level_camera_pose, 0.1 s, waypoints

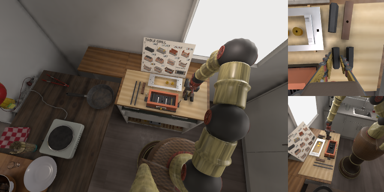R 358 1007 457, 0 100 0, 98 0 -19, 26. Base. Camera 1045, 0 91 41, 100 0 0
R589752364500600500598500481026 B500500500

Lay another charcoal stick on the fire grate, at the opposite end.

R589744364499600500598501481000 B500501500
